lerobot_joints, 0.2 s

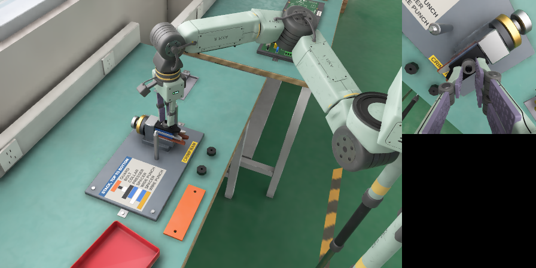R joints 45 108 -86 99 -72 92 -5, 729 54 121, 0 0 -100, 86 -51 0, 18. Torso joints 614. Base. Camera 344 685 806, 28 -64 -71, -89 -46 6
{"j1.pos": 45.3, "j2.pos": 108.1, "j3.pos": -85.6, "j4.pos": 98.6, "j5.pos": -71.6, "j6.pos": 91.5, "j7.pos": -5.0, "grip.pos": 15, "t1.pos": 613.7, "forward.pos": 0.0, "left.pos": 0.0, "turn_left.pos": 0.0}

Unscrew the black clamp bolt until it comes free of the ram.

{"j1.pos": 45.2, "j2.pos": 109.4, "j3.pos": -86.7, "j4.pos": 98.9, "j5.pos": -70.4, "j6.pos": 90.2, "j7.pos": 25.5, "grip.pos": 15, "t1.pos": 614.0, "forward.pos": 0.0, "left.pos": 0.0, "turn_left.pos": 0.0}
